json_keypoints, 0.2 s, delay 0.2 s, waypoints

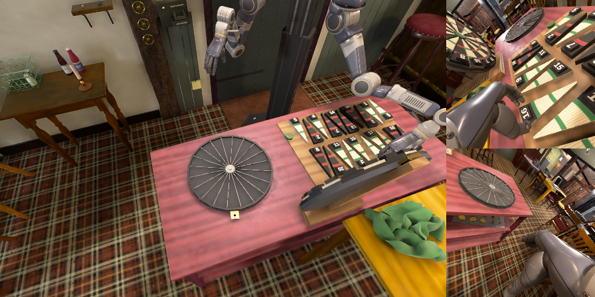R 335 -266 185, 0 0 -100, 100 0 0, 96, tips 15 -12 123, 21 106 124, 4 106 125, -13 107 122, -28 104 102. L 377 617 52, 0 0 -100, -80 60 0, 40, tips 15 -19 125, 23 -74 126, 6 -74 126, -10 -40 66, -22 -39 60. Base. Camera 1195 283 887, -49 -31 -82, -50 87 -3
{"right": {"points": [334.8, -265.8, 304.6, 276.6, -265.7, 184.7, 392.6, -265.8, 184.6], "thumb": [14.9, -12.0, 123.1], "index": [21.1, 105.6, 124.2], "middle": [3.9, 106.3, 125.3], "ring": [-12.6, 106.7, 121.6], "little": [-28.2, 104.3, 102.2]}, "left": {"points": [377.6, 617.5, 172.2, 353.1, 635.4, 52.3, 401.1, 599.5, 52.1], "thumb": [15.2, -19.3, 124.5], "index": [23.4, -74.3, 125.6], "middle": [6.0, -74.3, 125.5], "ring": [-9.8, -40.1, 66.2], "little": [-21.6, -38.9, 59.6]}, "base": [0.0, 0.0, 0.000]}

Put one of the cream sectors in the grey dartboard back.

{"right": {"points": [334.8, -266.8, 304.4, 276.7, -266.6, 184.5, 392.7, -266.7, 184.4]}, "left": {"points": [377.0, 618.3, 162.2, 352.9, 635.2, 42.0, 401.2, 599.8, 42.3], "thumb": [15.3, -19.1, 124.5], "index": [23.3, -74.5, 125.9], "middle": [6.8, -74.1, 125.3], "ring": [-10.2, -40.2, 66.7], "little": [-21.4, -38.9, 59.7]}, "base": [0.2, 0.2, -0.001]}
